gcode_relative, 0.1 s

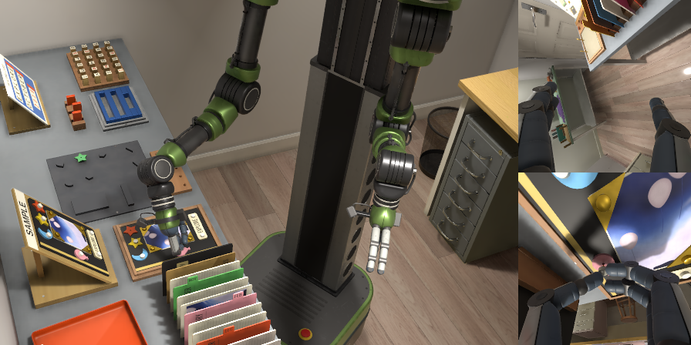R 503 -120 25, -18 24 -95, -76 -65 -2, 1, tips 0 -10 130, 12 10 131, -12 7 129. L 404 374 240, 69 32 -65, -59 -28 -76, 126, tips 0 75 145, 12 -74 147, -12 -74 147. Base. Camera 1414 688 1434, -62 -40 -68, -60 80 8

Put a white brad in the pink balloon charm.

T1 G91 G1 X-1.0 Y0.7 Z-2.0 A0.0 B0.0 C0.0 S0.0
